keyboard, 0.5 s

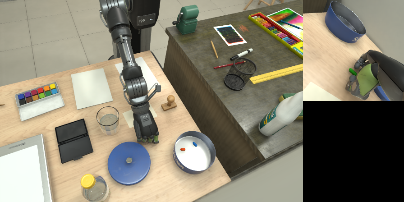R 45 691 306, 0 100 0, 40 0 -92, 12, tips 18 31 97, 21 70 97, 6 50 70, -12 46 63, -26 44 58. Camera 688, 6 82 56, 100 -8 0

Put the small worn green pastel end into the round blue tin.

> x8 thumb -1 5 0 index 1 -9 -1
